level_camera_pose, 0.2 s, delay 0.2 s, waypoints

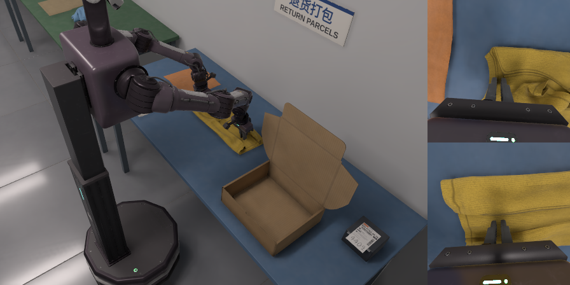R 192 1226 1302, 17 98 13, -61 0 79, 9. L 0 1227 1562, 19 97 14, 61 0 -80, 9. Base. Camera 2042, 2 70 71, 100 -4 0
R548807575517598513439500579009 L500807640519597514561500420009 B500500500

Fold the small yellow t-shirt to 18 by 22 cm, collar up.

R545807573516598512444499583010 L501808641519597515555502417009
